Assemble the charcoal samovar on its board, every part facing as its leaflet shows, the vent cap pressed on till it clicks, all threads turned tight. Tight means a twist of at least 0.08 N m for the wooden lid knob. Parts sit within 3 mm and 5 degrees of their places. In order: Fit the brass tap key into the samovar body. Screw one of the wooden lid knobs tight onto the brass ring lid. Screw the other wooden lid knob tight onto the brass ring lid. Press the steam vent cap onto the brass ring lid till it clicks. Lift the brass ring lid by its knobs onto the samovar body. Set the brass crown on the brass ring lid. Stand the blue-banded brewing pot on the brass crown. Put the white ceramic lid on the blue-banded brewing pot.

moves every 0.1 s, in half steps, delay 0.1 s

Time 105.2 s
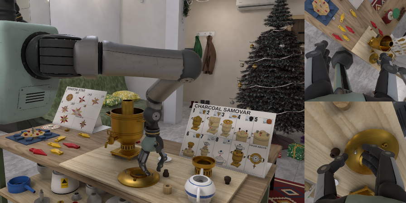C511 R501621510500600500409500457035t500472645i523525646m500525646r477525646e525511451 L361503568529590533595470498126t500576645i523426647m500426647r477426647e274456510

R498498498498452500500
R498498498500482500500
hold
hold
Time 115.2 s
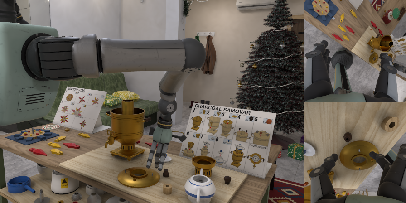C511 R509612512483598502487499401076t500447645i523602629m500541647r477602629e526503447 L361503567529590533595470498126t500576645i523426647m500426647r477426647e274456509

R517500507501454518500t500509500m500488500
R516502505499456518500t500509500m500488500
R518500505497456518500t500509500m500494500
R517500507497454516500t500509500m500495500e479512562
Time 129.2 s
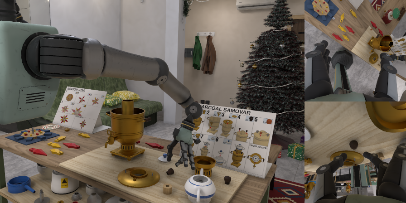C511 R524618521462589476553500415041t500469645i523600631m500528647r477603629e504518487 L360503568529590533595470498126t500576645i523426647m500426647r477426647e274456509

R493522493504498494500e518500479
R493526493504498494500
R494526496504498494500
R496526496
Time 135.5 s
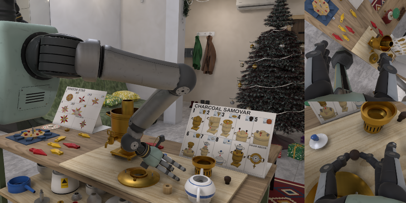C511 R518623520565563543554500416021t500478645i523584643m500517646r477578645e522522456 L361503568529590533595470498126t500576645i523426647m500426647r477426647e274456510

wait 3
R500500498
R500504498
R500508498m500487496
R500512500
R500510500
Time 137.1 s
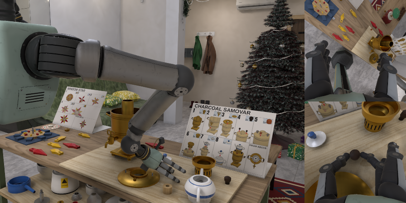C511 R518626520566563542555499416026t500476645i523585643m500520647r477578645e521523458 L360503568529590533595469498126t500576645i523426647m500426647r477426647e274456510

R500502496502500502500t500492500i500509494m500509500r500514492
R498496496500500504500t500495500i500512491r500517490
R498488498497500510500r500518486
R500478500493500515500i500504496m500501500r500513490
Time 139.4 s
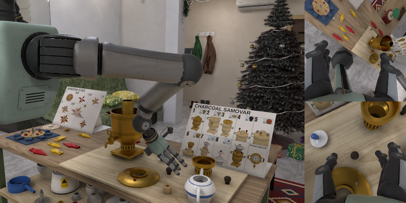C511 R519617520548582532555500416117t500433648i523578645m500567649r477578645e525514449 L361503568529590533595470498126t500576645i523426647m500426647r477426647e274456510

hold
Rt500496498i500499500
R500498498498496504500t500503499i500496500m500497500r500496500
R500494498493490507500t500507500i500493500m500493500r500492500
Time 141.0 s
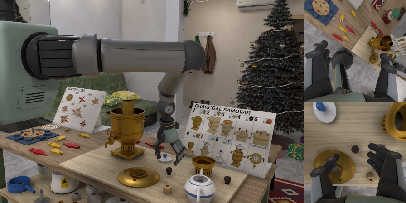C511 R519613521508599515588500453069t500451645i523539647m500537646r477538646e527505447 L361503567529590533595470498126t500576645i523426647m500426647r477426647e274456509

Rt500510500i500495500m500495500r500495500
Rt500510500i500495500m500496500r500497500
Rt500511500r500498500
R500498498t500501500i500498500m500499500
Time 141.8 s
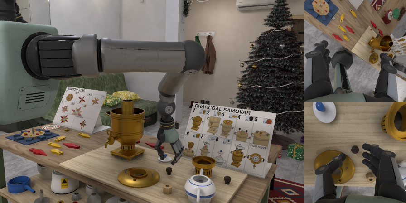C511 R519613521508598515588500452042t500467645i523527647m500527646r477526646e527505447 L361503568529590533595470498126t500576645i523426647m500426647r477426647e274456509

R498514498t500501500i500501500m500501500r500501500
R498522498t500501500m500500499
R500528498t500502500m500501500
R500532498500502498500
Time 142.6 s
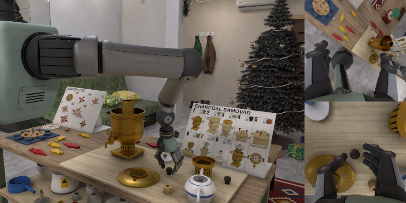C511 R519624521509598515587500452039t500471645i523527647m500528647r477527646e526511450 L361503568529590533595470498126t500576645i523426647m500426647r477426647e274456509

R500506496t500504500i500497500m500497500r500497500
R498502498t500507500i500493500m500493500r500494500
Rt500510500i500490500m500490500r500491500
Rt500505500i500495500m500495500r500495500
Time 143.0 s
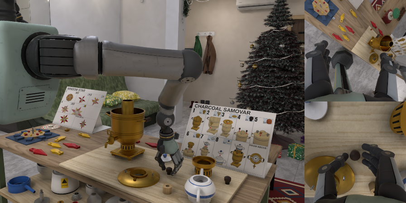C511 R519625521509598515587500452031t500475645i523523647m500524647r477523646e525511450 L361503568529590533595470498126t500576645i523426647m500426647r477426647e274456509

R498498500t500506500i500495500m500495500r500495500
Rt500502499i500499500m500499500r500500499
Rt500506498i500498499m500496499r500498499
R498498500t500509496i500496498m500494498r500497499
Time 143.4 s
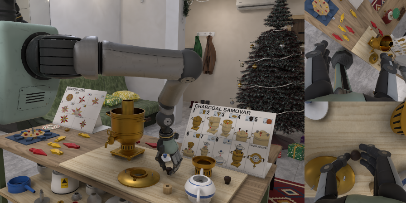C511 R519625521509598515587500451024t500479645i523518647m500521647r477519646e525511450 L361503568529590533595470498126t500576645i523426647m500426647r477426647e274456509

R498498500500498500500t500509496m500493497
Rt500509497i500496499m500491497r500496499
R498498498500500500500m500490497
Rt500507498m500489497
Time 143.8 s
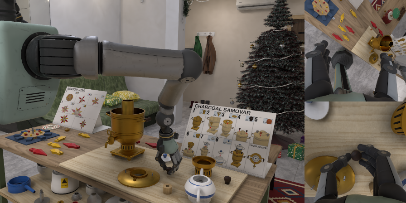C511 R519625521509598515588500452022t500482644i523514645m500522647r477515645e525511450 L361503568529590533595470498126t500576645i523426647m500426647r477426647e274456509

hold
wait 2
R498500498500502500500
hold
hold
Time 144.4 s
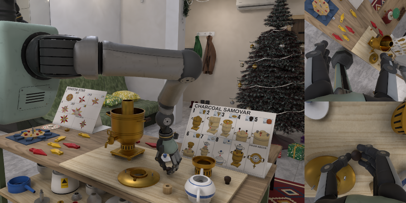C511 R519625521509598515587500451022t500482644i523513645m500522647r477514645e525511450 L361503568529590533595470498126t500576645i523426647m500426647r477426647e274456509

hold
R498492498
R494486496500498500500
R485478491502494500500
R473470482502492502500
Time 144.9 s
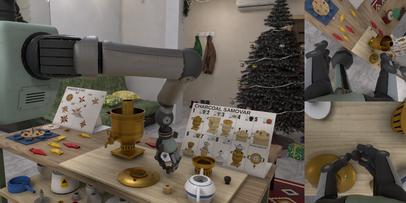C511 R517623521508598515588500453022t500482644i523513645m500522647r477514645e526510449 L361503568529590533595470498126t500576645i523426647m500426647r477426647e274456509

R458464470500488502500
R445464463500484500500
R443470461500484500500
R447476464500486500500
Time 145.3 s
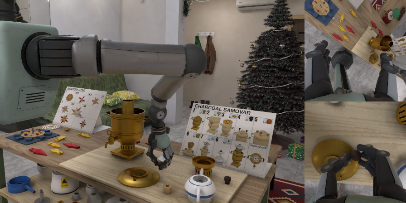C511 R507615514506598517593500462022t500482644i523513645m500522647r477514645e527507443 L361503567529590533595470498126t500576645i523426647m500426647r477426647e274456509

R460486471498488500500m500488496
R475492482
R489496491500498502500
R496498496
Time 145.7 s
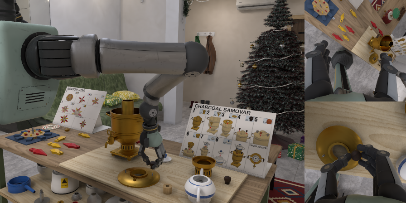C511 R501613509506598517595500468022t500482644i523513645m500522647r477514645e528506441 L361503568529590533595470498126t500576645i523426647m500426647r477426647e274456510

hold
hold
hold
R500500498500498500500
hold
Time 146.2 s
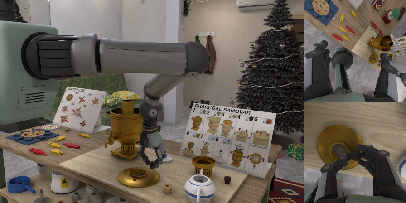C511 R501613509505598517595501468022t500482644i523513645m500522647r477514645e528506440 L361503568529590533595470498126t500576645i523426647m500426647r477426647e274456510

Rt500506499m500488496
hold
hold
R498500500500500498500
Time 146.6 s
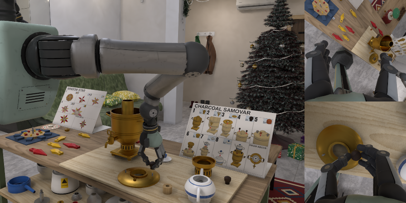C511 R501613509505598517595501468022t500481645i523513645m500521647r477514645e528506440 L361503568529590533595470498126t500576645i523426647m500426647r477426647e274456510

R498502500498500496500
R498506498498500496500t500508497i500499500r500499500
R498508498499500494500
R498510498497500492500
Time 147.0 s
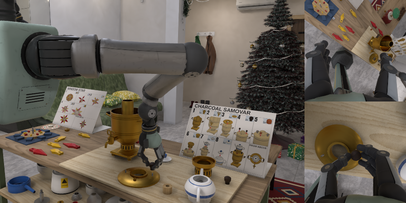C511 R501615509507598516595498468022t500481645i523513645m500521647r477514645e527506442 L361503568529590533595470498126t500576645i523426647m500426647r477426647e274456510

R496514498497500494500
R498516500498500496500
R498514498500500496500
R498512498
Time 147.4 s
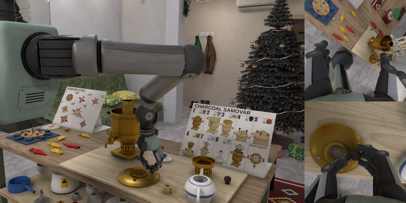C511 R500618509512598514595493469022t500481645i523512645m500521647r477513645e527508447 L361503568529590533595470498126t500576645i523426647m500426647r477426647e274456510

R500510498
R500506498
R498504498e500496506
hold
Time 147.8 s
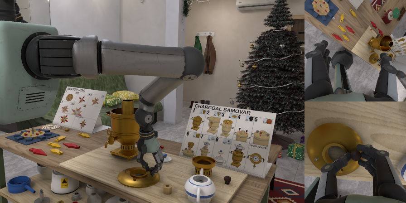C511 R500620509512598514595493469022t500481645i523512645m500521647r477513645e526509447 L361503568529590533595470498126t500576645i523426647m500426647r477426647e274456510

hold
R500498498
hold
hold
hold
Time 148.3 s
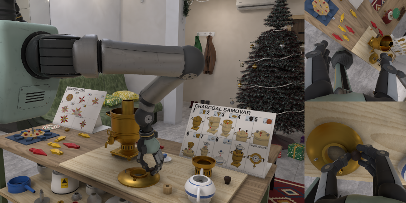C511 R500620509512598514595493469022t500481645i523512645m500521647r477513645e526509447 L361503568529590533595470498126t500576645i523426647m500426647r477426647e274456510

hold
hold
R500500498
R500504498
R498504498
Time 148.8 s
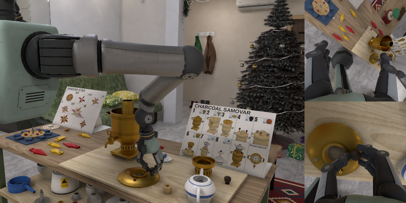C511 R500620509512598514595493469022t500481645i523512645m500521647r477513645e526509447 L361503568529590533595470498126t500576645i523426647m500426647r477426647e274456510

R498504498
Rt500507498m500487496
hold
hold
Rt500503499m500493498
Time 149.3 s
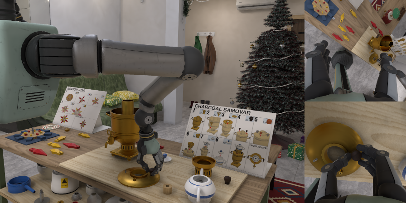C511 R500621509512598514595493468023t500482644i523512645m500522647r477513645e526509448 L361503568529590533595470498126t500576645i523426647m500426647r477426647e274456510

Rt500500499m500500501
Rt500499500i500501500m500501500r500501500
hold
Rt500499500i500502500m500500499r500502500
R500498498498500502500t500498500i500502500m500501500r500502500
R502498498497502510500t500494500i500506500m500505499r500506500
R504498500493502517500t500492500i500510501m500506500r500509501
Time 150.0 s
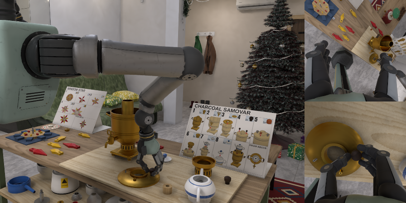C511 R500621509512598513595493469026t500480644i523514645m500524647r477515645e526509448 L361503568529590533595470498126t500576645i523426647m500426647r477426647e274456510

R506498499485500517500t500494501i500510502m500504500
R506496500477500512500m500501500r500506501
R502496500483502507500i500504501m500498500
Rm500497500r500502501
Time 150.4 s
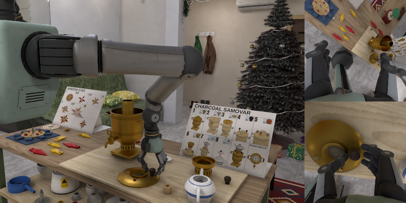C511 R501621509501600503595500468037t500474645i523524646m500529647r477523646e525509451 L361503567529590533595470498126t500576645i523426647m500426647r477426647e274456510

hold
hold
hold
hold
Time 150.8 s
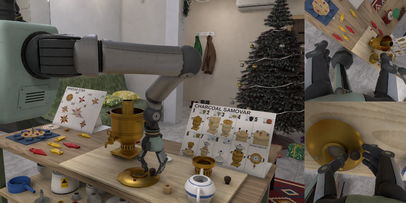C511 R501621509500600500595500468035t500473645i523525647m500526647r477525647e525508452 L360503567529590533595470498126t500576645i523426647m500426647r477426647e274456510

hold
hold
hold
hold
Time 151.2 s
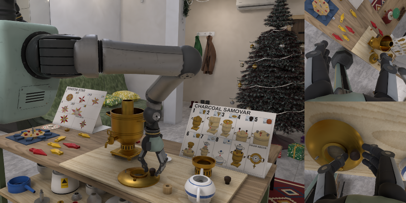C511 R501621509500600500595500468035t500473645i523525647m500526647r477525647e525508452 L361503568529590533595470498126t500576645i523426647m500426647r477426647e274456510

R498498500t500504500i500496500m500496500r500497500
R498500502t500508500i500493500m500493500r500493500
R498500502t500510500i500490500m500490500r500490500
R496498500t500511500i500490500m500489500r500489500
R496498500t500505498i500498499m500497499r500499499
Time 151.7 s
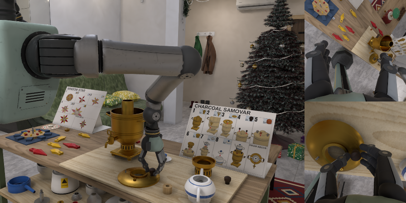C511 R501621510500600500595500468023t500480646i523516647m500521648r477516647e525508453 L361503568529590533595470498126t500576645i523426647m500426647r477426647e274456510

R494500501t500514493i500496497m500491496r500497497
Rt500523487i500492495m500484493r500493495
R496498500500502500500t500523487i500491496m500481493r500491496
R498496500500514500500t500523488i500491497m500477492r500491497
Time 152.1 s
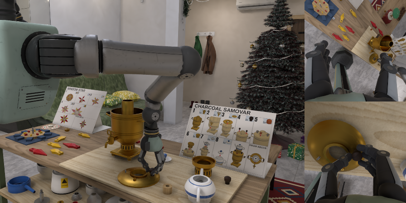C511 R500621510500600500594500467021t500486643i523509643m500524647r477510642e525509453 L361503568529590533595470498126t500576645i523426647m500426647r477426647e274456510

R498496500500534500500t500521490m500475492r500494499
R500496500502564500500m500474491
R502498502502590498500i500498500m500472491r500498500
R502498502502602498500i500498500m500471490r500498500
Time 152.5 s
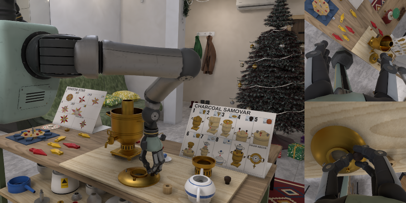C511 R500621510501600500571499429020t500487643i523504641m500525648r477504641e525511453 L361503568529590533595470498126t500576645i523426647m500426647r477426647e274456510

R502498500502604500500e500512496
R502498498502604500500
R504498498502606498500
R502498498502606498500
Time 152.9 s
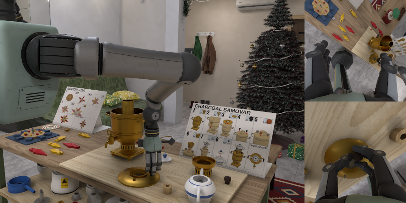C511 R501621511500600499500499400020t500487643i523502641m500525648r477503641e525514451 L361503568529590533595470498126t500576645i523426647m500426647r477426647e274456510

R502498496502606498500
R502498496504606498500
R502498496504606498500e501510492
R500498496502604498500
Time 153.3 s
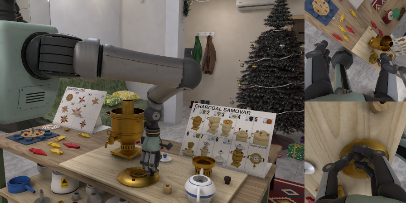C511 R502621510500600500428500430020t500487643i523502641m500525648r477503641e525518449 L361503568529590533595470498126t500576645i523426647m500426647r477426647e274456510

R500498494502604498500
R500500494502604498500
R499500494502606498500t500520490i500499500m500470489r500499500
R499498494502604496500e498512496
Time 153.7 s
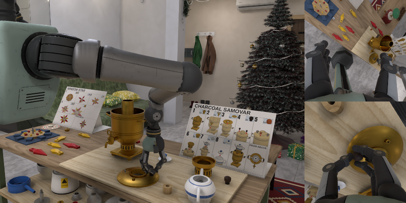C511 R502621510499600500400499501020t500487643i523502641m500525648r477503641e525521447 L361503568529590533595470498126t500576645i523426647m500426647r477426647e274456510

R497498494500604496500e500496504
R496498496502606498500e500494504
R496498496502606498500
R497500494500604498500e500504498
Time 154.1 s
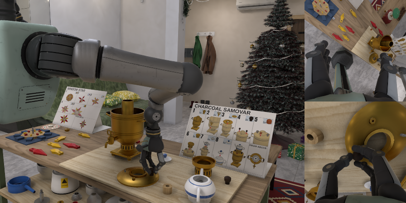C511 R502621509499600500424499565020t500486643i523501641m500525647r477502641e525521446 L361503568529590533595470498126t500576645i523426647m500426647r477426647e274456510

R496498496500604498500e499494510
R496498498500604496500
R496498498500606498500e498506504
R494500498500604498500e499494508
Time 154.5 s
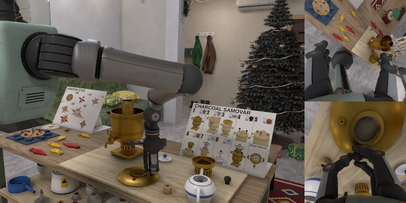C511 R501621508500600500503500600020t500487643i523501641m500525647r477502641e525522445 L360503568529590533595470498126t500576645i523426647m500426647r477426647e274456510

R496498500500596498500t500516493m500479493
R498498500500562498500t500505498m500492498
R500500500500524500500t500499500m500500501
R502498502i500501500m500501500r500501500
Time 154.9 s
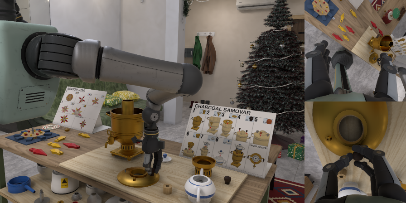C511 R500621509500600500547500588023t500485644i523501641m500526648r477502641e525522446 L360503568529590533595470498126t500576645i523426647m500426647r477426647e274456510

R504498502i500502500r500502500
R504498504t500500499m500501499
R502498502500498500500t500498499i500504500m500503499r500504500
R500498500500484500500t500493500i500512503m500505500r500512503e499492508
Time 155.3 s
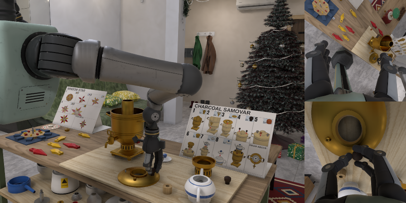C511 R501621509500600500547500588026t500483644i523503641m500527647r477503641e525522447 L361503568529590533595470498126t500576645i523426647m500426647r477426647e274456510

R500498500500466500500t500489500i500518504m500506499r500518504
R498498498498436500500t500490501i500517504m500503500r500517504
R498500496498410502500t500494501i500512503m500500499r500512503
R500498498498396502500i500507502m500498500e501482508
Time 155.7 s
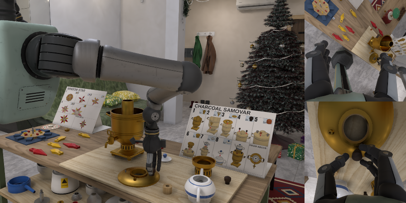C511 R501621510500600500504500600041t500473644i523521645m500532647r477522646e525520448 L361503568529590533595470498126t500576645i523426647m500426647r477426647e274456510

R500498498500394502500i500504501m500497500r500503501
R498498498500396502500m500496500r500502500
R498500498498396502500
R500500498498396500500i500501500m500497500e499484512
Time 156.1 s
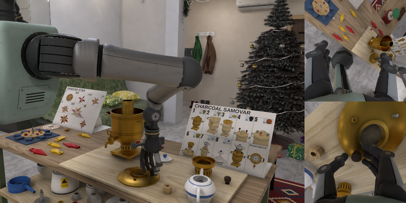C511 R501621509500600500439500580038t500473645i523525646m500529647r477525647e525517449 L361503568529590533595470498126t500576645i523426647m500426647r477426647e274456510

R500498498500394500500
R500498498500394502500m500498500
R500498498498396502500e499480510
R500498498498396502500
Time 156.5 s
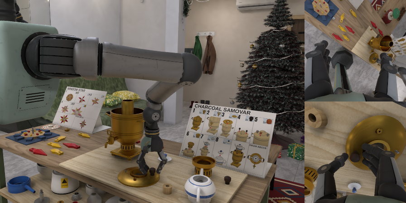C511 R501621509500600500400500503036t500473645i523525646m500526647r477525646e525513451 L361503568529590533595470498126t500576645i523426647m500426647r477426647e274456510

R500498500498394500500
R500500498500394500500
R500498498500394502500e497482514
R500498498498396502500
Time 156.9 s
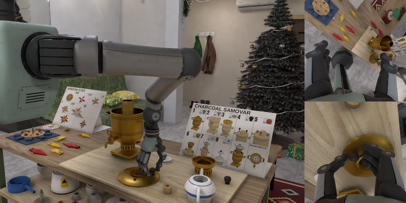C511 R501621510500600500428500430035t500473645i523525646m500526647r477525646e525509453 L361503568529590533595470498126t500576645i523426647m500426647r477426647e274456510

R500498498498396500500
R500500498498394502500
R500498498498396502500e500498502 Le502500502
R500498498500396502500
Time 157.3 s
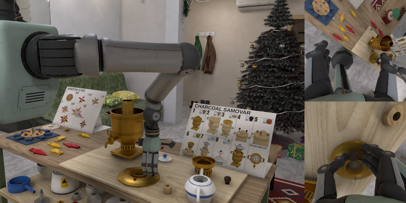C511 R501621510500600499488499401035t500473645i523525646m500526647r477525646e524506455 L360503568529590533595470498126t500576645i523426647m500426647r477426647e274456510

R498498498500396502500e500504498 Le502498500
R498498500500394502500
R500500498498394502500e500498504 Le502498502
R500498498498394500500e500504500 Le502498502
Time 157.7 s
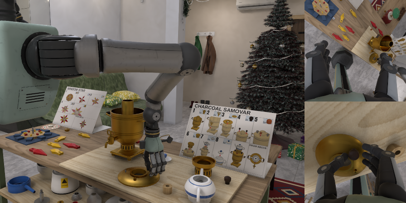C511 R501621510500600500563500422035t500473645i523525646m500526647r477525646e524506454 L361503567529590533595470498126t500576645i523426647m500426647r477426647e274456509

R498498498500402500500
R500498498500440502500
R500498498500478500500
hold
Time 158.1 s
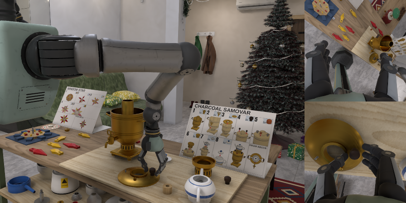C511 R501621510500600500595500468035t500473645i523525646m500526647r477525646e524506454 L361503568529590533595470498126t500576645i523426647m500426647r477426647e274456509

hold
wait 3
R500500502t500503500i500497500m500496500r500497500
R500500506t500507500i500493500m500493500r500493500
R498498506t500510500i500490500m500490500r500490500
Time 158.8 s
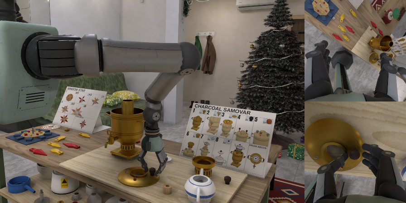C511 R501621510501600500595499468034t500473645i523525646m500525647r477525646e524506455 L361503568529590533595470498126t500576645i523426647m500426647r477426647e274456509

R496498502t500512500i500489500m500489500r500489500
Rt500505498i500499499m500497499r500499499
R494498500t500513494i500496498m500491496r500496498
R494500500t500522488i500492496m500484493r500492496
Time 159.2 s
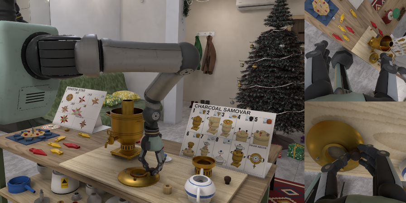C511 R500621511501600500595499468023t500481645i523516646m500521648r477516646e524506456 L361503568529590533595470498126t500576645i523426647m500426647r477426647e274456509

R496500500500502500500t500523488i500491496m500482493r500491496
R498498500500514500500t500523489i500490497m500477492r500490497
R500496500500534500500m500475491
R502496502502564500500t500520490m500473491
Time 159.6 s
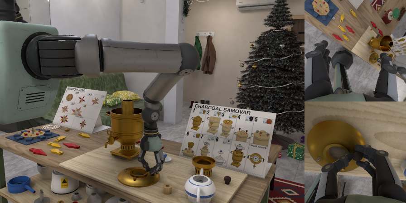C511 R500622511501600499592499461020t500486643i523506642m500524647r477506642e524507456 L360503568529590533595470498126t500576645i523426647m500426647r477426647e274456509

R504498502502592500500t500520490i500497499m500472490r500497499
R504498502502602500500m500471490
R504498500502606498500
R504498500504604498500e503512488
